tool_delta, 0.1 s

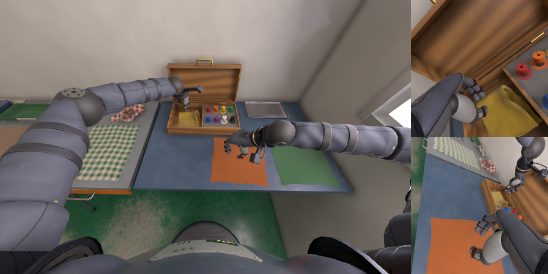R 120 489 301, 0 100 0, -78 0 63, 32, tips 15 23 124, 24 70 126, 6 70 125, -10 40 66, -21 39 59. L -107 497 605, 0 100 0, -1 0 -100, 16, tips 15 -32 124, 24 -63 125, 6 -62 125, -10 -41 66, -22 -39 59. Base. Head 0 52. Camera 592, 0 78 62, 100 0 0

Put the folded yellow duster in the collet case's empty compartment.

R500500500t500500500i501499500m500500500r500500500l501500500 L506497511500500500495t500495498i500503499m500504499r500500499l500500500 B500500500
